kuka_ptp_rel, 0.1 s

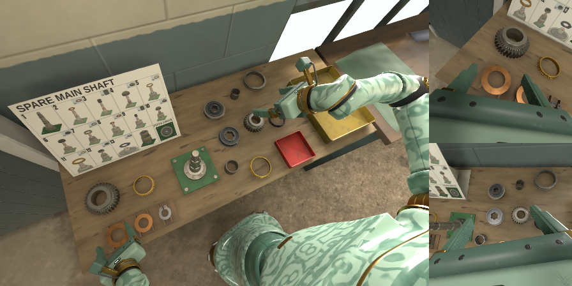R joints 95 46 -71 124 98 -111 -77, 523 -164 286, 59 7 -80, 12 -99 0, 110. L joints 39 87 -67 124 17 -52 -74, 466 430 74, 76 13 -64, 17 -99 0, 86. Torso joints 288. Base. Camera 369 205 783, 25 -28 -93, -56 -82 10

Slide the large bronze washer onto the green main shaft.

L: PTP_REL {A1 -0.02, A2 -0.02, A3 -0.01, A4 0.03, A5 -0.04, A6 -0.06, A7 0.06}
